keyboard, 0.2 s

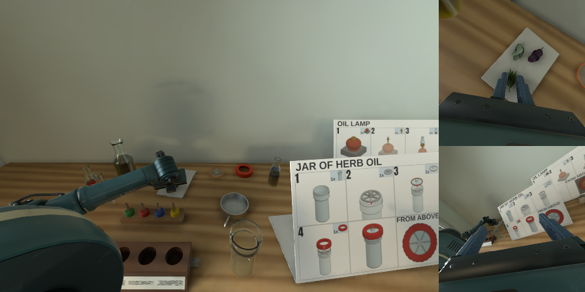R 503 191 -39, -39 7 92, 86 39 34, 110. L -190 471 500, -17 83 54, 96 0 29, 21. Base. Head 30 30. Camera 500, 0 50 87, 100 0 0

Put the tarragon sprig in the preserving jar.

L> d1 r17 s4 e1 x3
